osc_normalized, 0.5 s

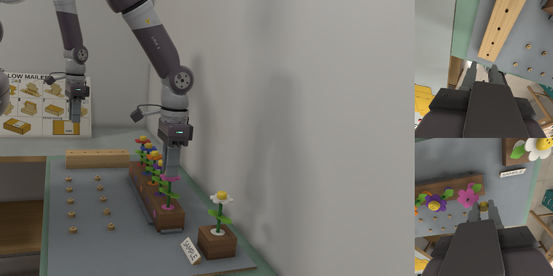R 523 -169 176, 0 0 -100, 3 -100 0, 21. L 322 374 181, -1 0 -100, 18 -98 0, 33. Base. Camera 268 -1025 491, 36 90 -25, 93 -35 10

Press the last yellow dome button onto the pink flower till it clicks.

[0.074, 0.206, 0.012, -0.006, -0.004, 0.125, 1.00, 0.000, 0.003, -0.001, 0.000, 0.000, 0.000, 0.30, 0.000, 0.000, 0.000]
